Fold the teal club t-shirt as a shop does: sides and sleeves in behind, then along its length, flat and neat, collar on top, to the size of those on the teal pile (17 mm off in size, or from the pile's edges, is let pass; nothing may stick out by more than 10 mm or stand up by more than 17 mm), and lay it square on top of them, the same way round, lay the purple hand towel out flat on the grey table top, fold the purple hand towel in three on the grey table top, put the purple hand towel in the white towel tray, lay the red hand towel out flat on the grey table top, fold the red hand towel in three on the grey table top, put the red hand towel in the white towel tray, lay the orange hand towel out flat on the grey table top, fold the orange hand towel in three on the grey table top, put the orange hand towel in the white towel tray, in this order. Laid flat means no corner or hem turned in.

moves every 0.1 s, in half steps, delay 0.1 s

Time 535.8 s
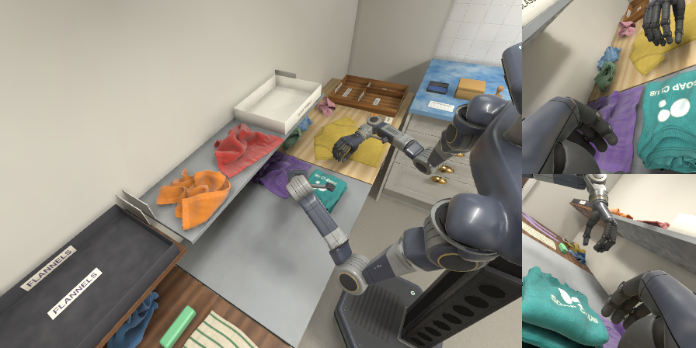C544 R579709482446575462438434457035t514522624i521572625m504572626r487572622l472574609e659687451 L526693428502597522491523403030t515475624i521431625m504431626r487430622l473428609e555688335

R476530488492488512500
R476530488490488512500
R474528488490488512500
R474528486492488512500
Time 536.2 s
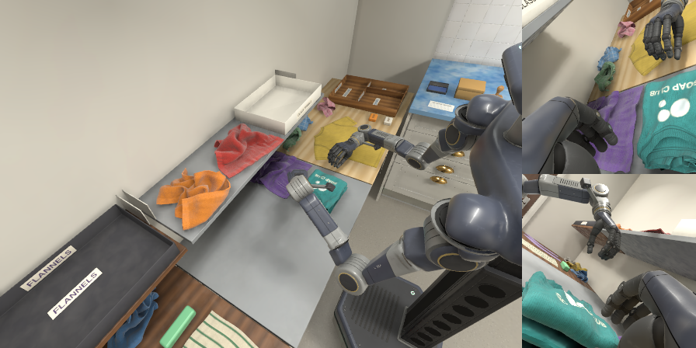C544 R574716479443567451449425457035t514522624i521572625m504572626r487572622l472574609e652684456 L526693428502597522491523403030t515475624i521431625m504431626r487430622l473428609e555688335

R476526484492488510500
R486514488494492506500
R496502494
hold
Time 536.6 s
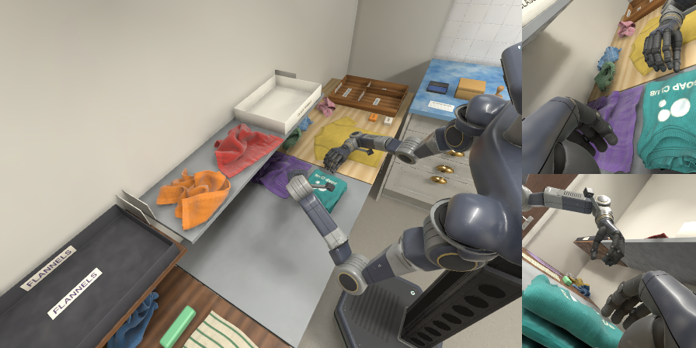C544 R570719477443561445456421458035t514522624i521572625m504572626r487572622l472574609e644681460 L526693428502597522491523403030t515475624i521431625m504431626r487430622l473428609e555688335

hold
R498502492t501501500i500498500m500498499r500499500l500499500
R494504488t501504499i500499500l500498500
R492504486t500502500i500498500m500498500
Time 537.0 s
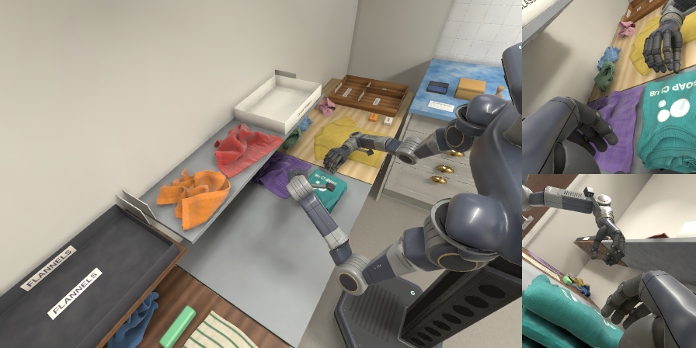C544 R570720476443561445455421458033t515523624i521571625m504571625r487571622l472574609e644681459 L526693428502597522491523403030t515475624i521431625m504431626r487430622l473428609e555688335

R492502488t500503500i500499500m500500501r500498500l500498500
R494502488t500501501i500498501m500499501
R494500486t500502500i500499500m500499500
R492500486t500499500i500499500
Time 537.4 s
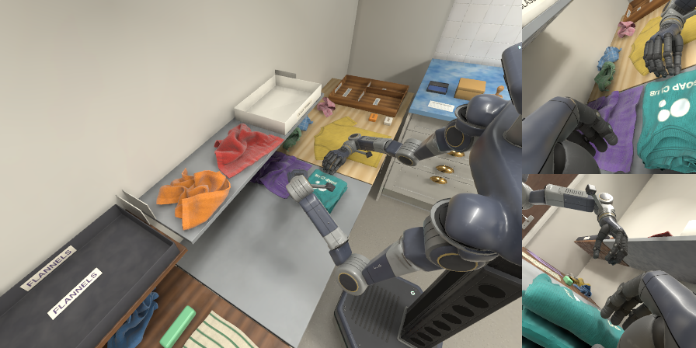C544 R568721474443562445455421458029t515525624i521569626m504570626r487569622l472572609e644683457 L526693428502597522491523403030t515475624i521431625m504431626r487430622l473428609e555688335

R492500484t500499500m500499500e504502496
R490498484t500499500m500499500
R490498484
R492498484
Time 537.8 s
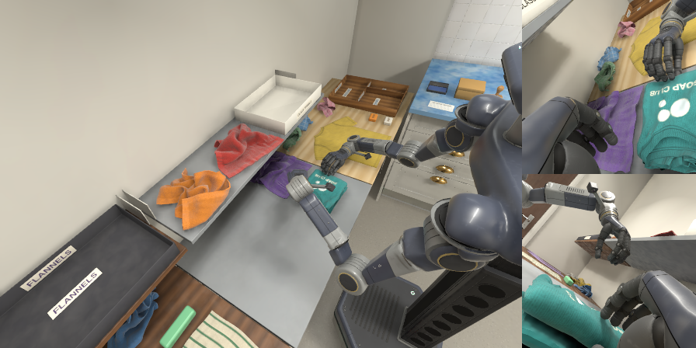C544 R565721471443562445455421458029t515525624i521569625m504569625r487569622l472572609e645684456 L526693428502597522491523403030t515475624i521431625m504431626r487430622l473428609e555688335

R492498486r500498500l500497500
R494500490t500501500r501500500l500499500
R496500492
Rr500501500
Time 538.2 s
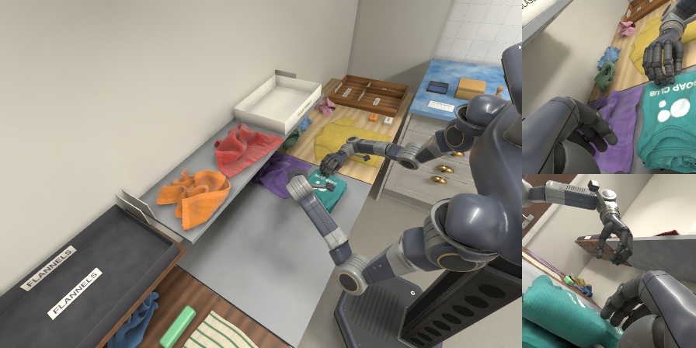C544 R564721469443562445455421458028t515525624i521569625m504569625r488569622l472570609e645685455 L526693428502597522491523403030t515475624i521431625m504431626r487430622l473428609e555688335

hold
Rr500497500l500498500
Rt500504499i500498499m500498499r500494500l500495500
Rt501509498i500496499m500497499
Rt501511498i500495499m500497499
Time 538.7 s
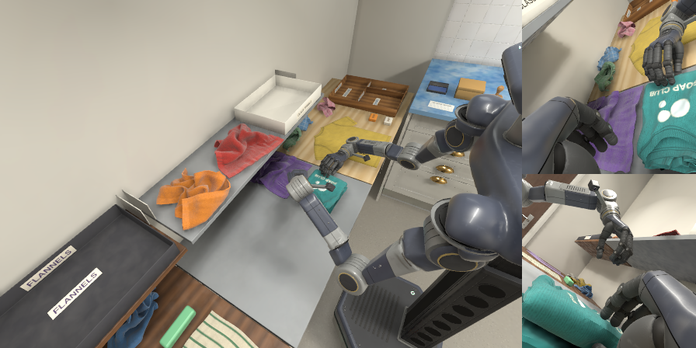C544 R564721469443562445455421458023t515529623i521567625m504567625r488564622l472567609e645685455 L526693428502597522491523403030t515475624i521431625m504431626r487430622l473428609e555688335

hold
R502500498t500505499i500497500m500498500r500499500l501498500
R504500500t500503499i500497500m500497500r500498500
R504500500i500497500l500497500
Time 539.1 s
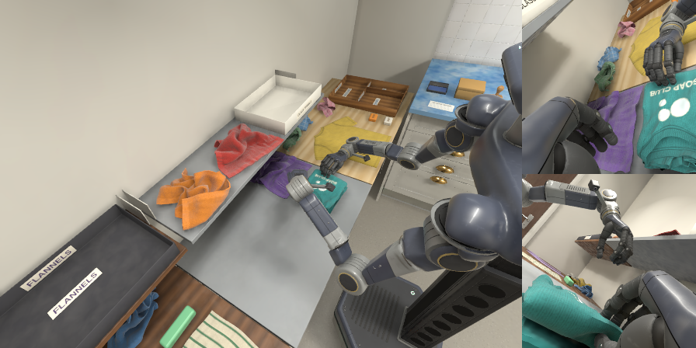C544 R564722469443562445455421458011t516537622i521563624m504564625r488562622l473564609e645685455 L526693428502597522491523403030t515475624i521431625m504431626r487430622l473428609e555688335

R504502500t500503500i500497500m500497500r500497500
R504502500t500503500l500498500
R504502502i500497499r500498500l500498500
Rt500504499i500496499m500497499r500497500l500497500
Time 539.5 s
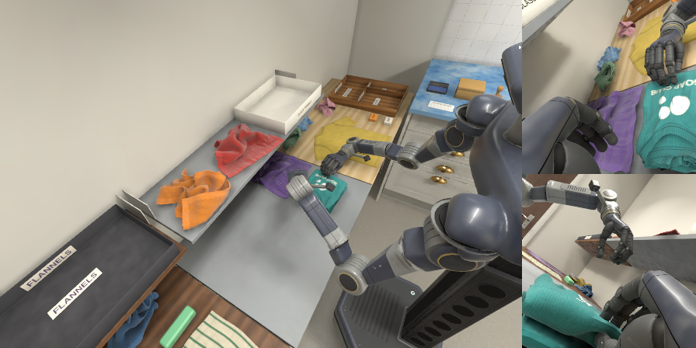C544 R565722470443562445455421458008t516538622i521561624m504562625r488560622l472561609e645684455 L526693428502597522491523403030t515475624i521431625m504431626r487430622l473428609e555688335

R504500500
R504502500
Rt500504499m500498500
R502500498l500499500
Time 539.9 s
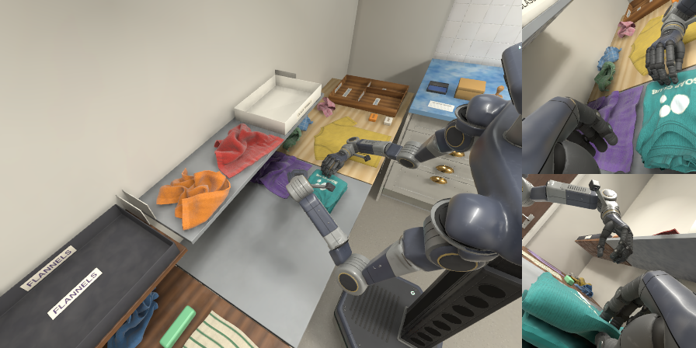C544 R565723470443562445455421458007t516539622i521560624m504561624r487558622l472559609e644684456 L526693428502597522491523403030t515475624i521431625m504431626r487430622l473428609e555688335

Ri500496499m500498500
Rt500505498m500497499r500498500
R502498498l500499500
Rt500505499
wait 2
Rt500506498i499496499
Ri499495499m500497499l500499500
Rr500499499
hold
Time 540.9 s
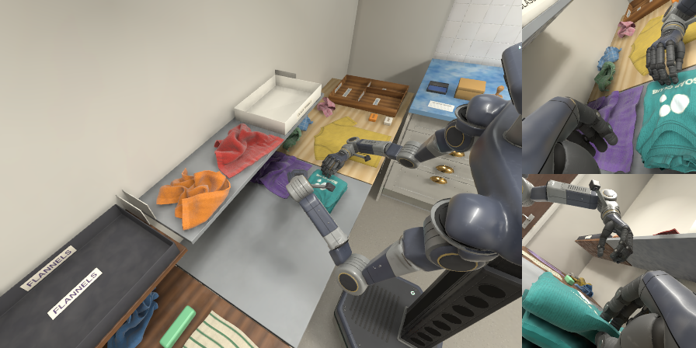C544 R565723470443562445455421458005t516539623i521559625m504559625r487555622l472557609e644684456 L526693428502597522491523403030t515475624i521431625m504431626r487430622l473428609e555688335

hold
Rr500499500
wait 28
Rt501509497i500493498m500496499
Rt501510497
hold
Rt501511496i500493497r500498500l500499500
Ri500492497m501496498
hold
R502498500
R504498502i499492498
R504498502
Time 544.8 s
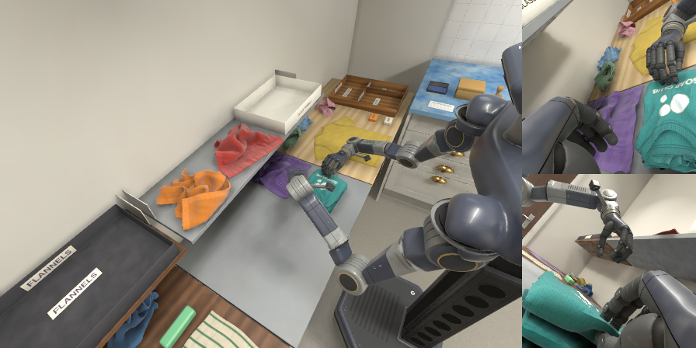C544 R566723471443562445455421458004t516540623i521559625m504559625r487554622l472556609e644683456 L526693428502597523491523403030t515475624i521431625m504431626r487430622l473428609e555688335

R504500502
R506500502
R506498504
R506498504
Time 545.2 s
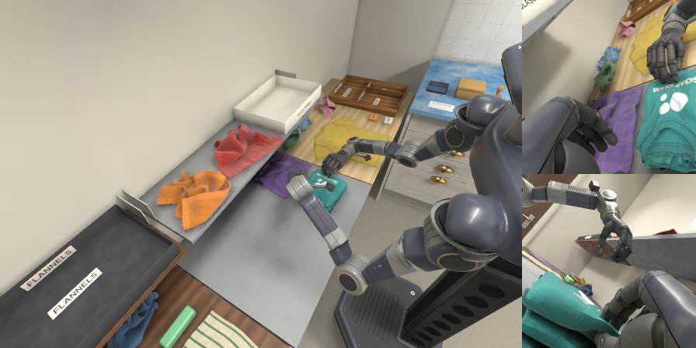C544 R567723472443561445455421458004t516539623i521559625m504559625r487554622l472556609e644683457 L526693428502597523491523403030t515475624i521431625m504431626r487430622l473428609e555688335

R506498504
hold
hold
hold
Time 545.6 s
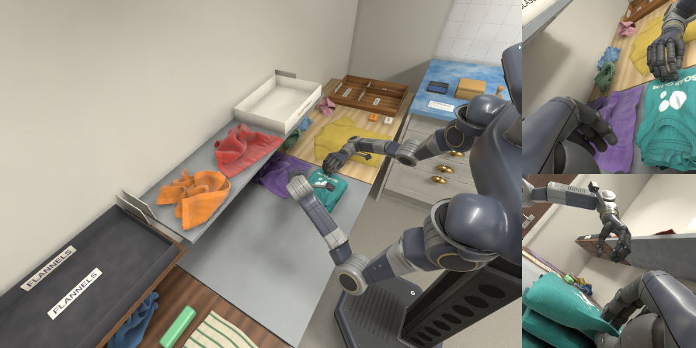C544 R567723473443562445455421458004t516539623i521559625m504558625r487554622l472556609e644682458 L526693428502597522491523403030t515475624i521431625m504431626r487430622l473428609e555688335

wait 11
Rm500495499
hold
hold
Rt500512496l501499500
Ri500492497
Rr500498500
Ri500491497m500495498
hold
hold
hold
hold
Rl500499500
hold
hold
hold
hold
hold
R502498500
R504498502
R504498502
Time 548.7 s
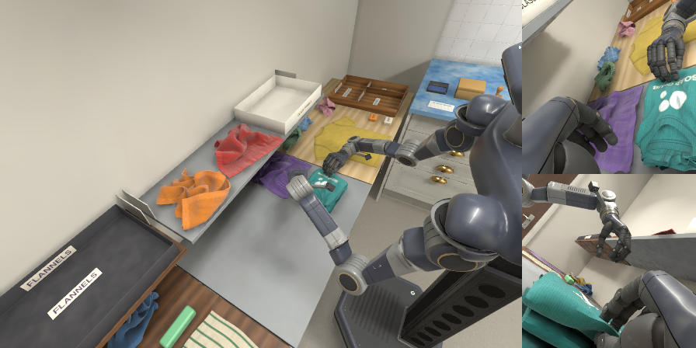C544 R567723473443562445455421458004t516539623i521558625m504558626r487553622l473554609e644682458 L526693428502597523491523403030t515475624i521431625m504431626r487430622l473428609e555688335

R506498502
R506498502
R504498502
R504498502
